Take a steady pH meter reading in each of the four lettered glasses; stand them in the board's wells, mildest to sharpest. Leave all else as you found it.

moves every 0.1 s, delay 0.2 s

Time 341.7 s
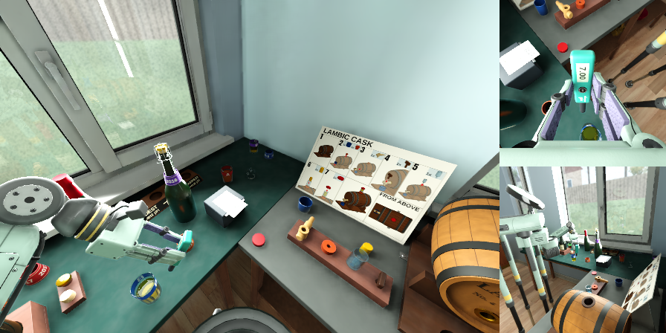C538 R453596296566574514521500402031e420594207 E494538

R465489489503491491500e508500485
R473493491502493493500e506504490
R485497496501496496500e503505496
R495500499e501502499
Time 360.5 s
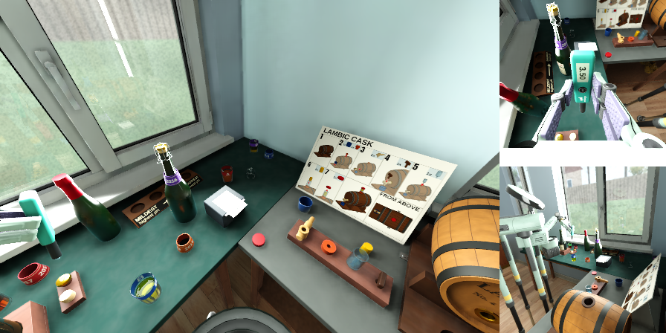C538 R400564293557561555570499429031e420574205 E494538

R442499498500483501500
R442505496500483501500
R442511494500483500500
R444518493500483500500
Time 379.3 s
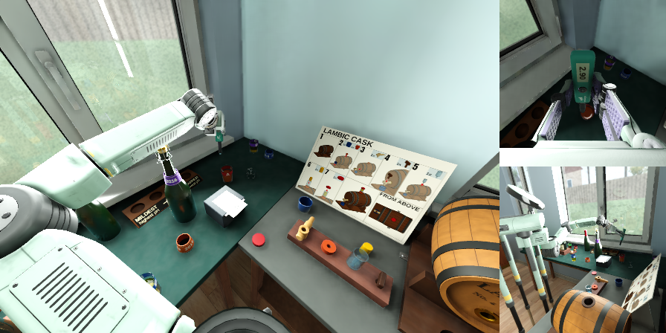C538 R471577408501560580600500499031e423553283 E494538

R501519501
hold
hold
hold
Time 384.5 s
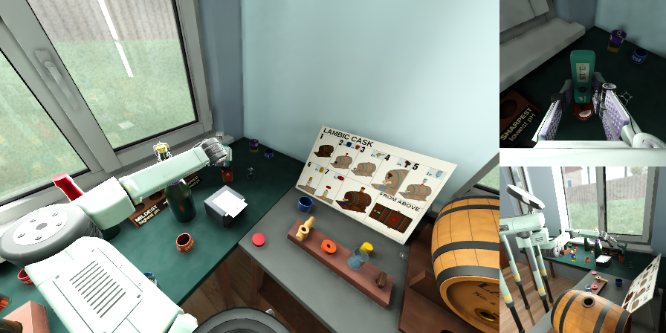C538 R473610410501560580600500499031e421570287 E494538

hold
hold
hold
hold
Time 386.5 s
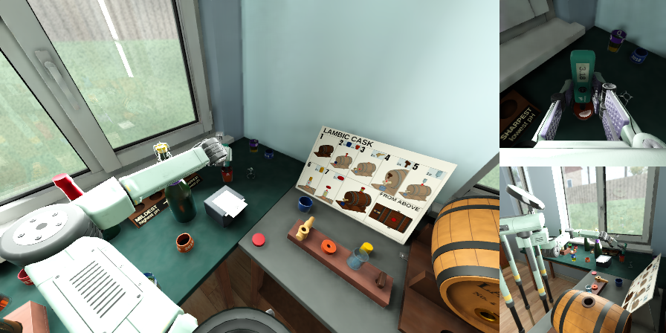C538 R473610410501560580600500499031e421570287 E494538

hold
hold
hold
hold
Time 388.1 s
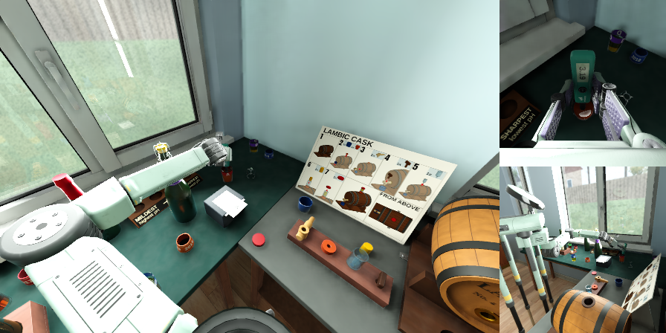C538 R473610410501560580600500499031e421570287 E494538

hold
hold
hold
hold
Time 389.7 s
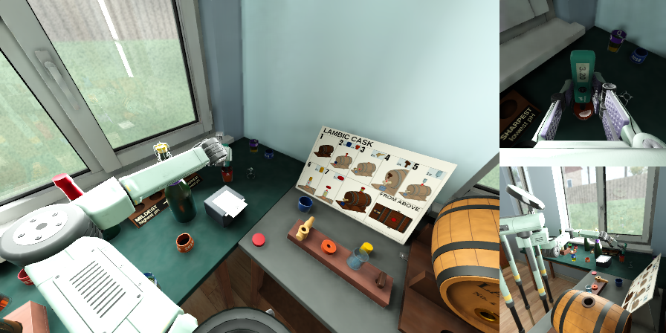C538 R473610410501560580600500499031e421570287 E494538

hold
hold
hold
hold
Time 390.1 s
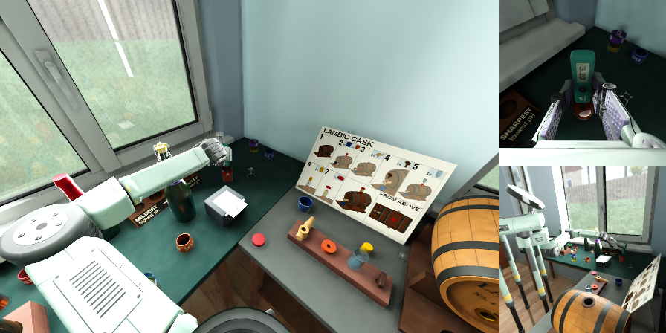C538 R473610410501560580600500499031e421570287 E494538

hold
hold
hold
hold
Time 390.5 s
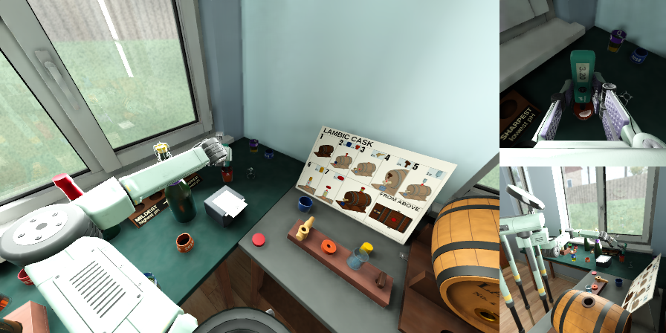C538 R473610410501560580600500499031e421570287 E494538

hold
hold
hold
hold
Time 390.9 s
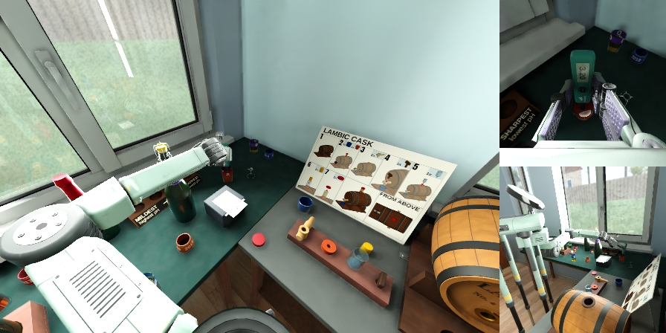C538 R473610410501560580600500499031e421570287 E494538

hold
hold
hold
hold
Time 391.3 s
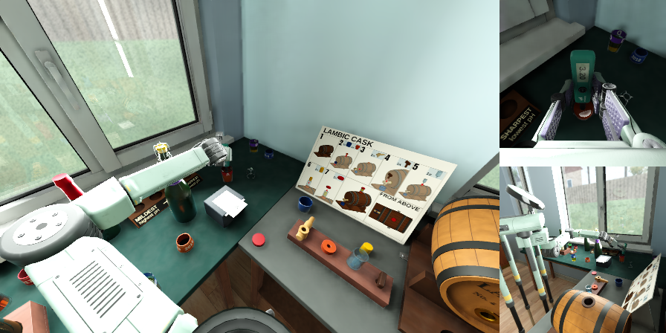C538 R473610410501560580600500499031e421570287 E494538

hold
hold
hold
hold
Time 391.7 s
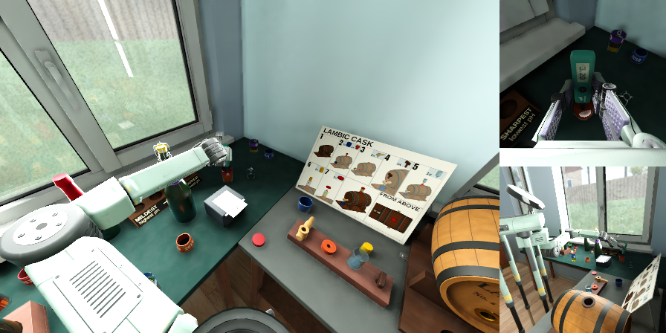C538 R473610410501560580600500499031e421570287 E494538

hold
hold
hold
R500488500
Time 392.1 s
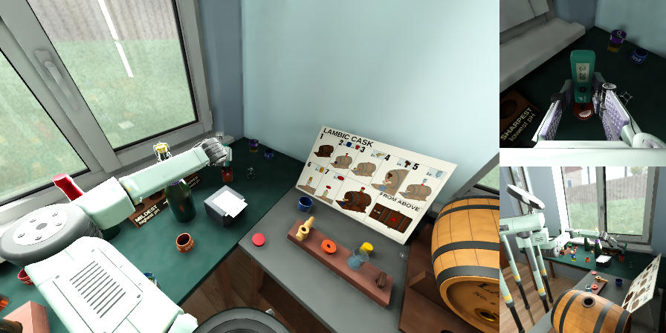C538 R473610410501560580600500499031e421570287 E494538

R500474500
R499460500
R502456503
R517466513502503500500
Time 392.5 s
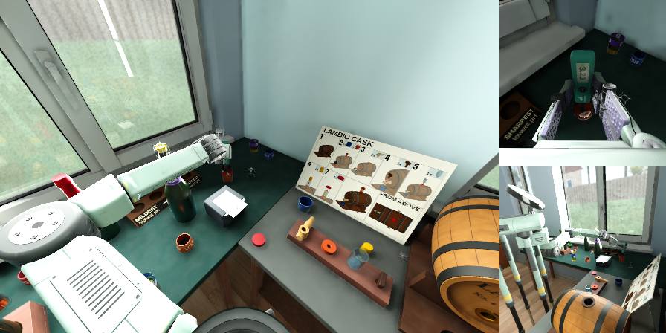C538 R473603410501560580600500499031e422565286 E494538

R533480524505505500500
R539493533506505500500e520503532
R537498537506505499500e522506533
R535500541507506499500
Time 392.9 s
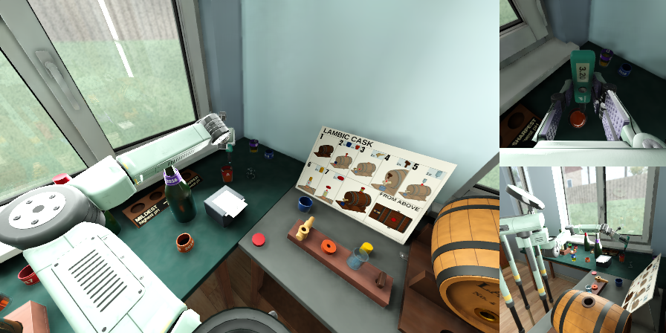C538 R480591416504558581600500495031e426561292 E494538

R530502543507506499500
R525503545506506499500
R522504548506506499500
R517502549507505499500
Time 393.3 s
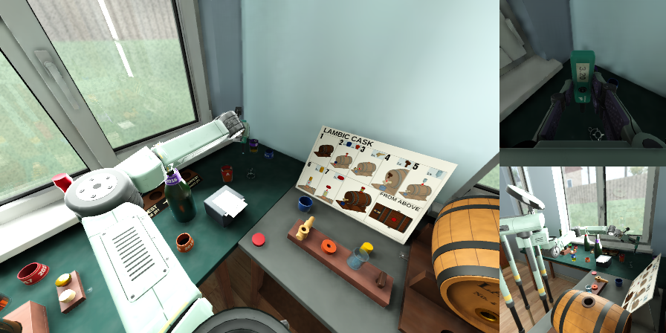C538 R496591435512550586599499486031e439566310 E494538

R514500550507505499500
R510497547506505499500
R508495544505505499500
R506496534505504499500
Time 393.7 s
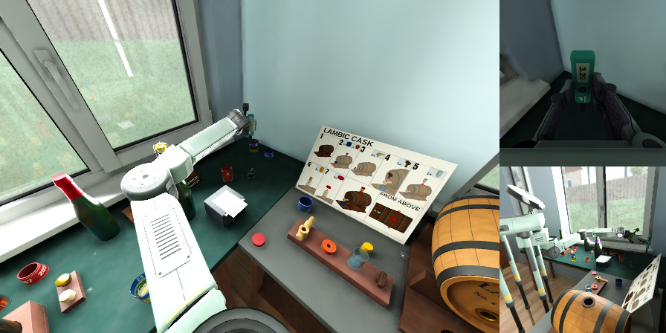C538 R503591456520543588598499478031e453572322 E494538

R505498525
R502501514502501500500
hold
hold
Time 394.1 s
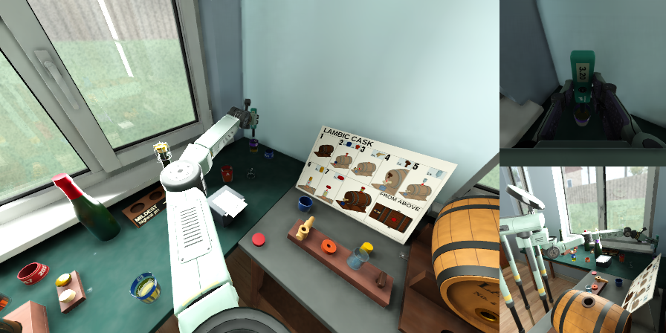C538 R506589469525538589596499473031e465575328 E494538

R500500500
R500502501
R500513503
R500525506
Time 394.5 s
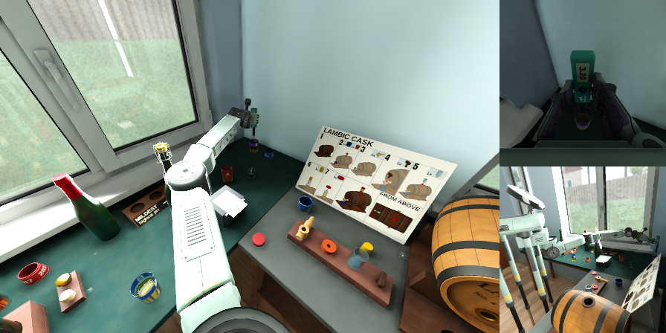C538 R506590469525538589596500473031e465575328 E494538

R501536506
R501539503
R500535500
R500526500
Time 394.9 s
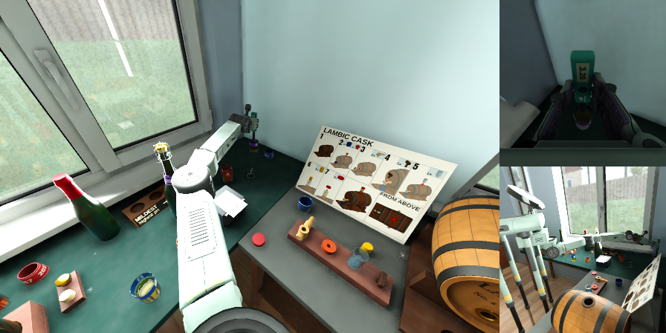C538 R506601471525538589596499473031e467582329 E494538

R500513500
hold
hold
hold
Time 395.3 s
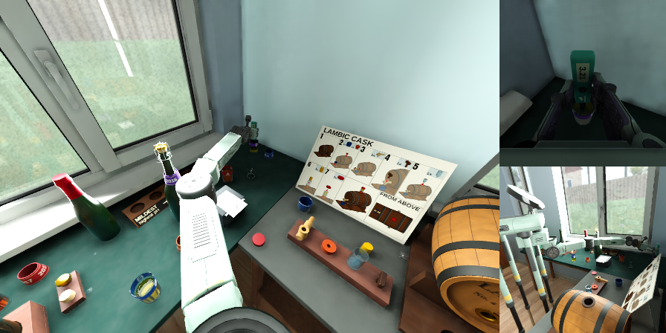C538 R506610471525538589596500473031e467586329 E494538

hold
hold
hold
hold
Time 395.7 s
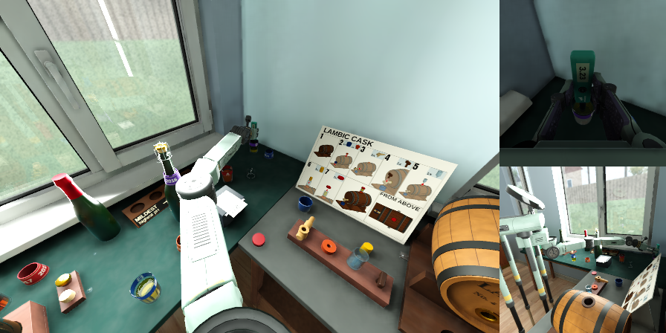C538 R506610471525538589596500473031e467586329 E494538

hold
hold
hold
hold
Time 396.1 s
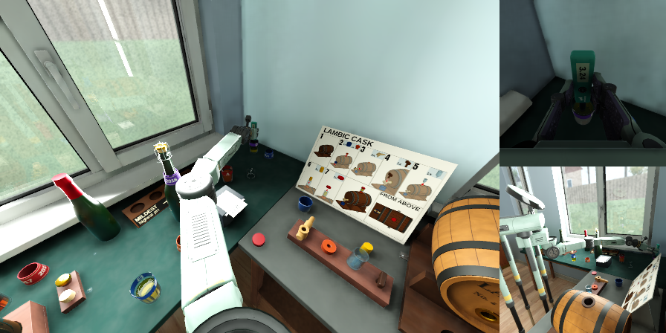C538 R506610471525538589596500473031e467586329 E494538

hold
hold
hold
hold
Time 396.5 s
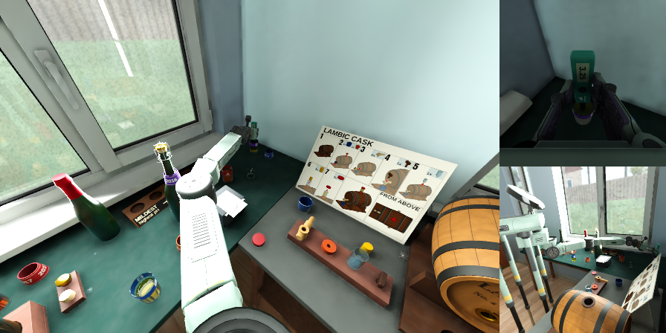C538 R506610471525538589596500473031e467586329 E494538

hold
hold
hold
hold
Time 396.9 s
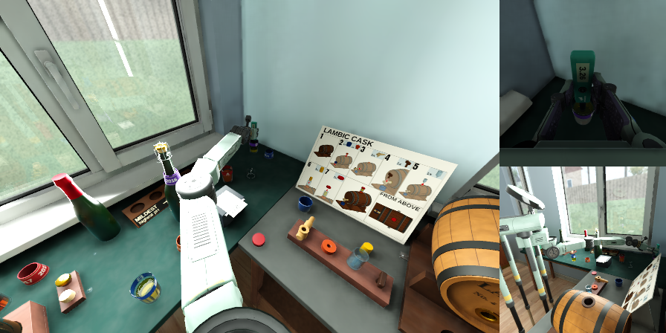C538 R506610471525538589596500473031e467586329 E494538

hold
hold
hold
hold
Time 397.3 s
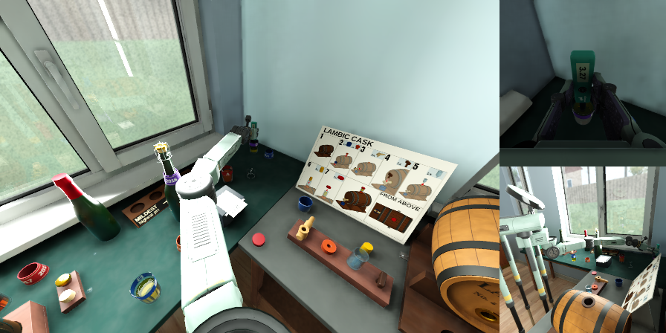C538 R506610471525538589596500473031e467586329 E494538

hold
hold
hold
hold
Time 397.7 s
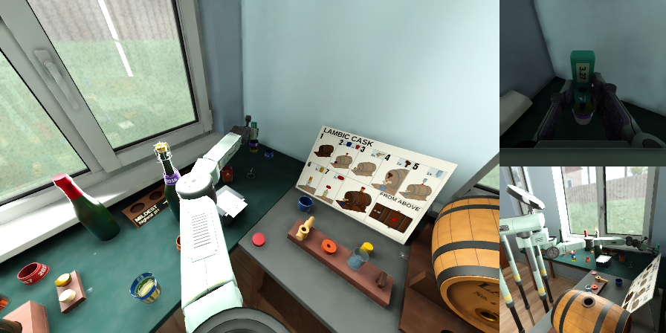C538 R506610471525538589596500473031e467586329 E494538

hold
hold
hold
hold
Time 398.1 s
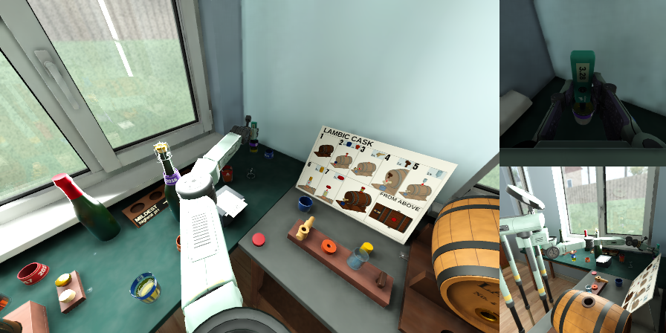C538 R506610471525538589596500473031e467586329 E494538

hold
hold
hold
hold
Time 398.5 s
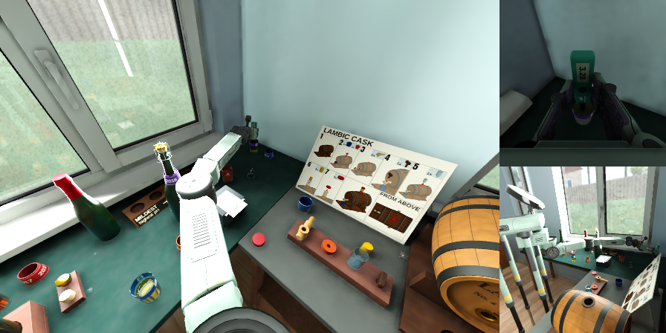C538 R506610471525538589596500473031e467586329 E494538

hold
hold
hold
hold
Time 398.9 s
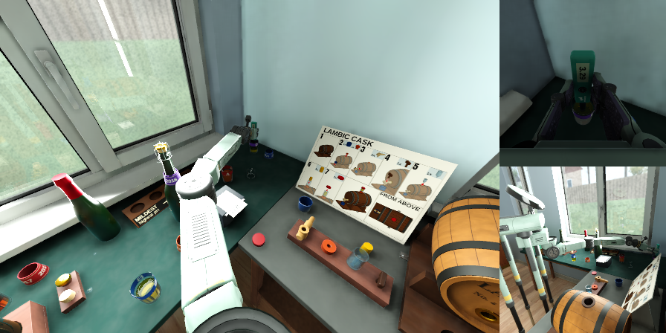C538 R506610471525538589596500473031e467586329 E494538

hold
hold
hold
hold
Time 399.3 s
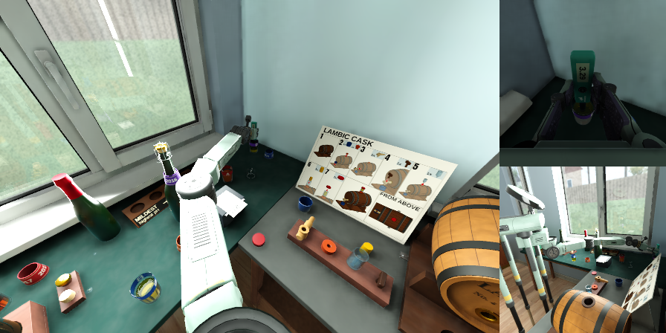C538 R506610471525538589596500473031e467586329 E494538

hold
hold
hold
hold
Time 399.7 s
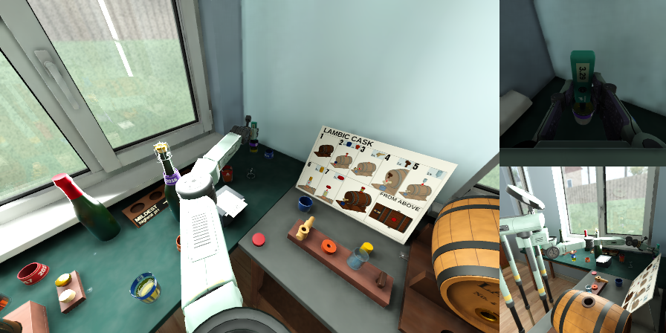C538 R506610471525538589596500473031e467586329 E494538

hold
hold
hold
hold
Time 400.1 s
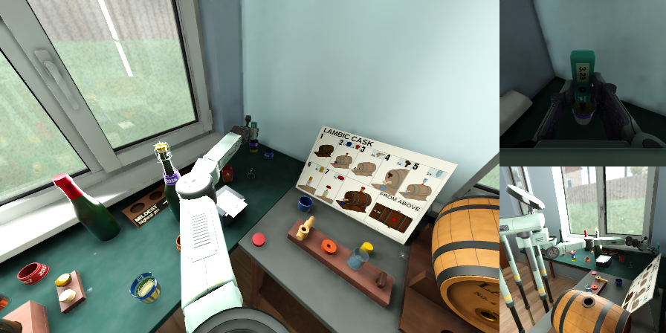C538 R506610471525538589596500473031e467586329 E494538

hold
hold
hold
hold
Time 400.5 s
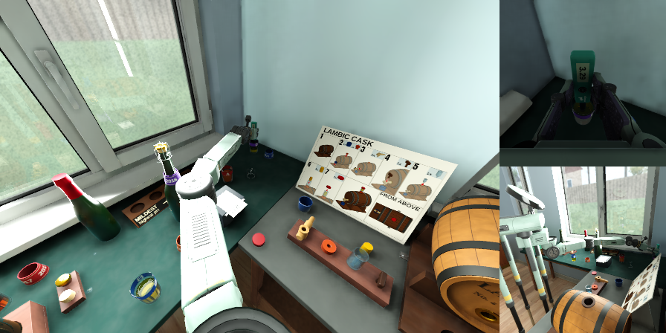C538 R506610471525538589596500473031e467586329 E494538

hold
hold
hold
hold
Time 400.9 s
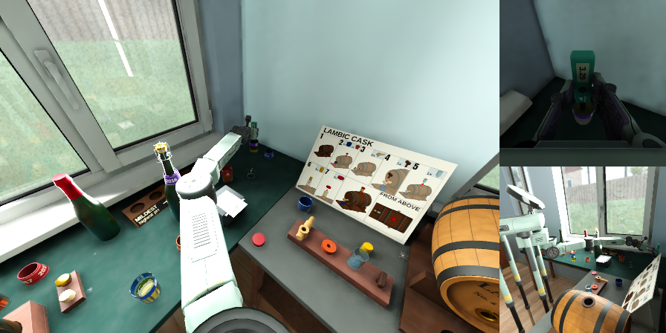C538 R506610471525538589596500473031e467586329 E494538

hold
hold
hold
hold
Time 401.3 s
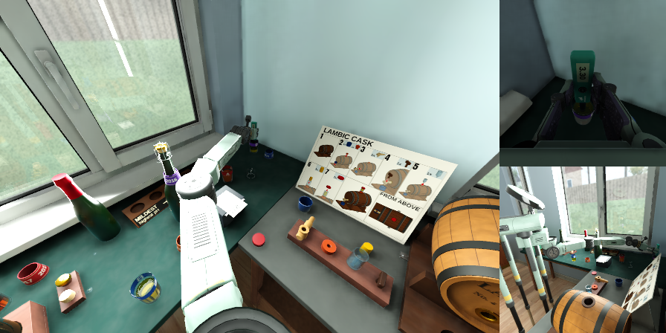C538 R506610471525538589596500473031e467586329 E494538

hold
hold
hold
hold
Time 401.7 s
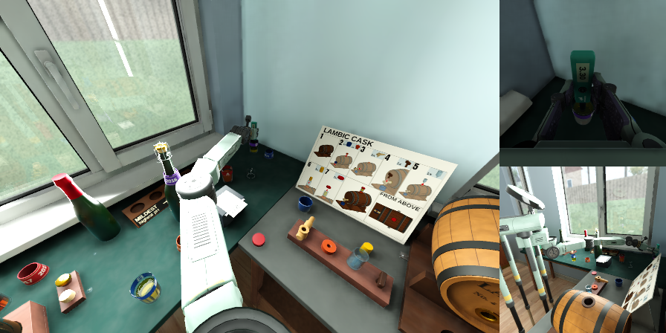C538 R506610471525538589596500473031e467586329 E494538

hold
hold
hold
hold
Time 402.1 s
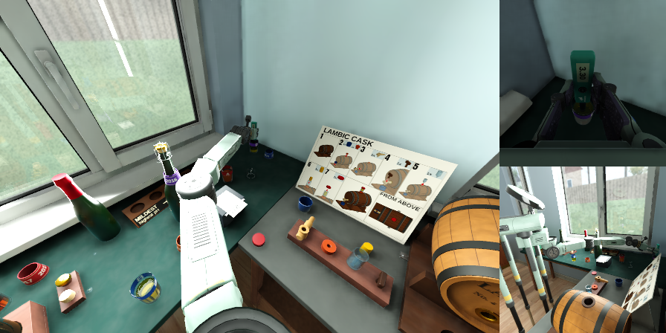C538 R506610471525538589596500473031e467586329 E494538

hold
hold
hold
hold
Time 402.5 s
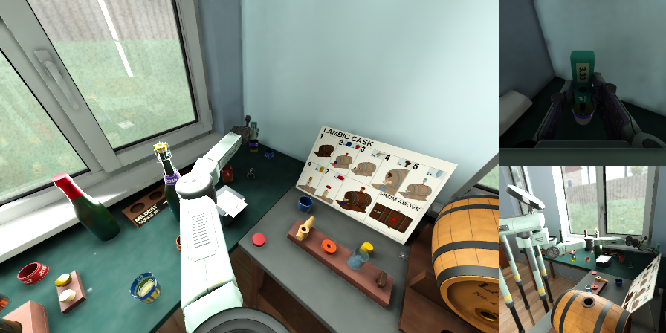C538 R506610471525538589596500473031e467586329 E494538

hold
hold
hold
hold
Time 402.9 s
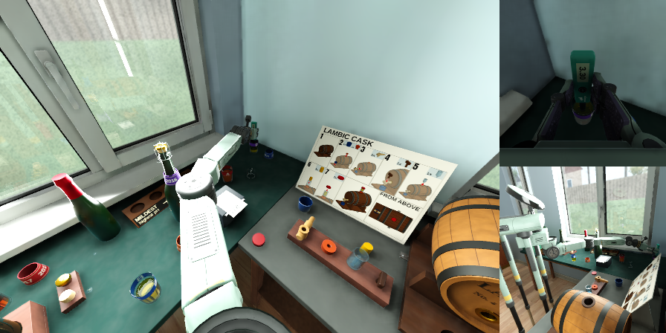C538 R506610471525538589596500473031e467586329 E494538

hold
hold
hold
hold
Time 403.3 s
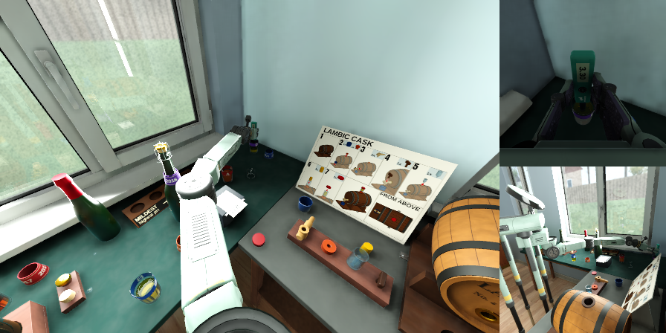C538 R506610471525538589596500473031e467586329 E494538

hold
hold
hold
hold
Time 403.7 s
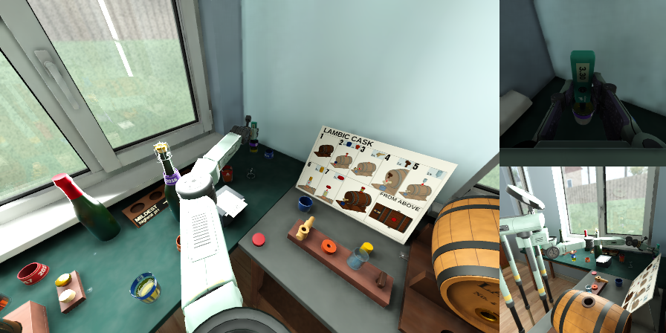C538 R506610471525538589596500473031e467586329 E494538

hold
R500486500
R500472500
R500458497499501500500
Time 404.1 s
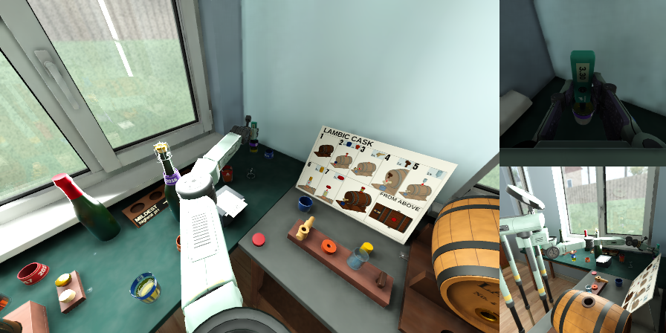C538 R506610471525538589596500473031e467585329 E494538

R502456492497503501500
R507469478494508502500
R513487464491514503500
R516497457490516504500
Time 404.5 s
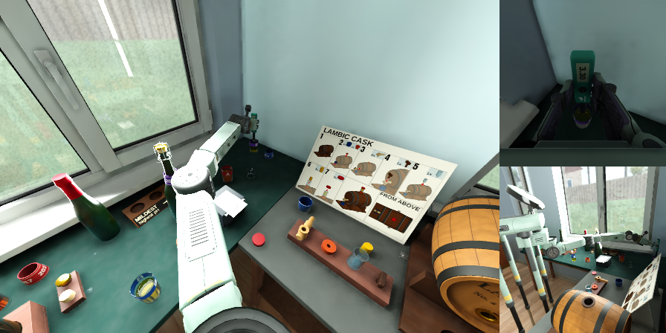C538 R506595470527540588596500471031e466578329 E494538

R519499455490517505500
R521500455490517505500
R521501456489517506500
R522500456489517507500
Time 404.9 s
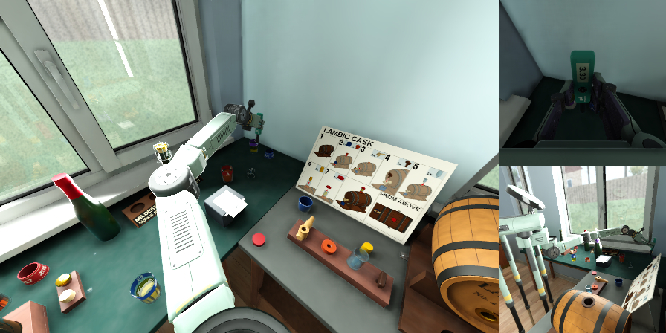C538 R514591451542554573586500450031e454574323 E494538

R523499457490517507500
R524499458491517508500
R524500459492516509500
R526500459492517509500
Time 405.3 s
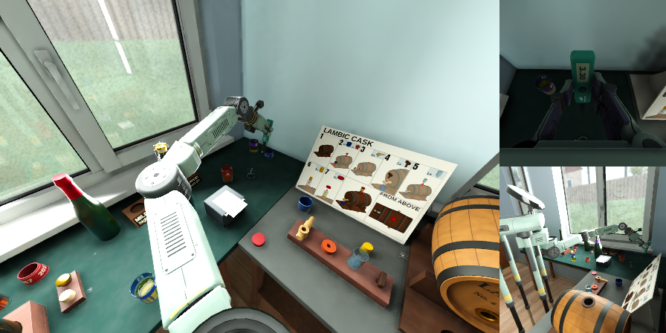C538 R522591435551566555574500433031e453571321 E494538

R527500459492517509500
R528500459493517510500
R527499461494516510500
R528500461494516510500
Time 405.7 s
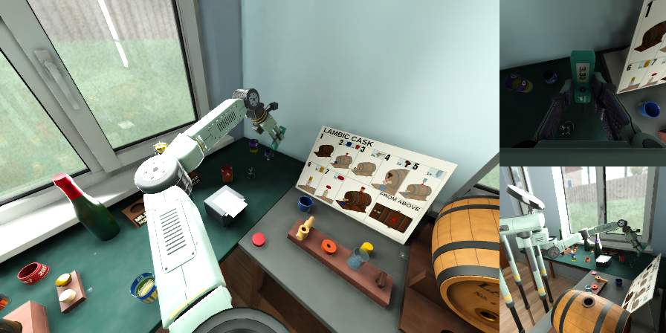C538 R532591417552578535556500417031e454567322 E494538

R529500462495516511500
R529501463496516511500
R529501462496517511500
R529502464497516511500
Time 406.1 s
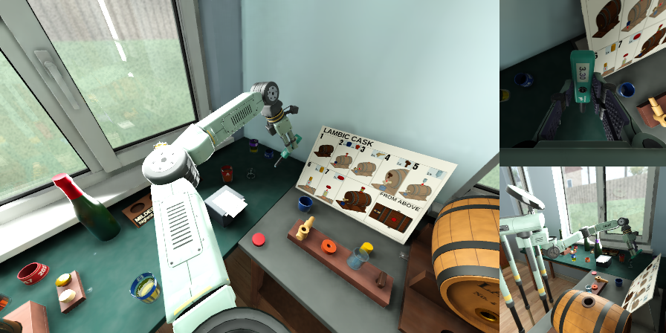C538 R545591399544588515532500405031e462560324 E494538

R530502464498516512500
R530502465498516512500
R531503465499517512500
R531505466500516511500
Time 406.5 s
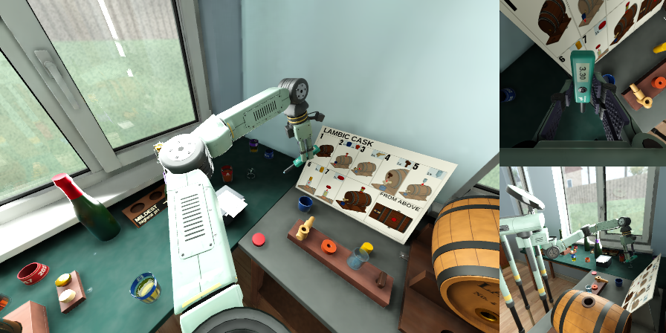C538 R556591386533594504512500401031e469556326 E494538

R531506466501516511500
R531507466501516511500
R530509468502516511500
R530512469503516511500
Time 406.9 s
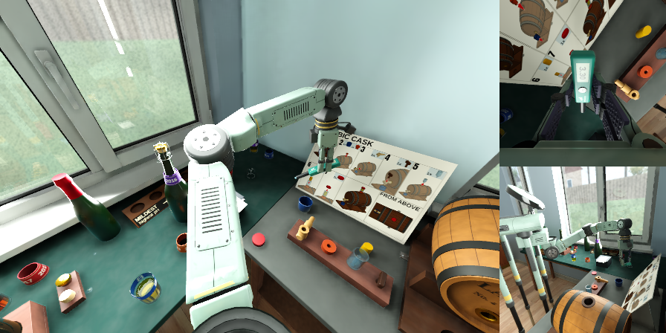C538 R570593371517599498488500401031e483552329 E494538

R530514470503516511500
R531517469504516511500
R529520471505515510500
R527523474505516509500
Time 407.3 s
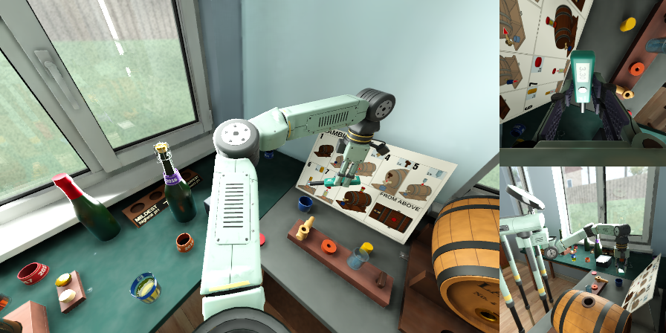C538 R583598357500600500465499406031e498550330 E494538

R525527476506516509500
R523533478507516509500
R519536482507516509500
R514540486507516508500
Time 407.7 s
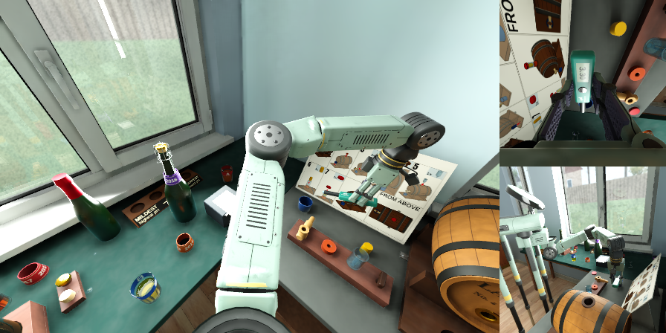C538 R594608346485599509444500417031e514551329 E494538

R510542491508515507500
R505541495506512505500
R502537498503507503500
R500529500502503501500
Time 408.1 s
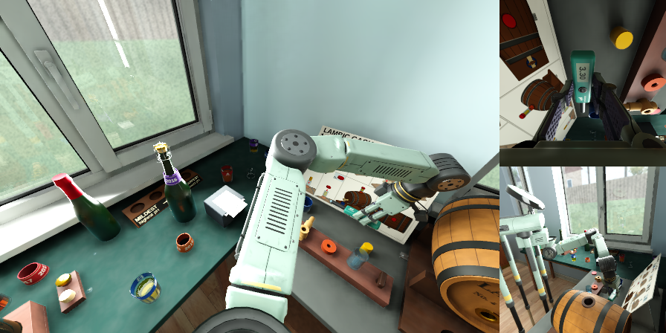C538 R601625340477594524427500432031e525556328 E494538

R500520500
R500509500
R500503500
hold
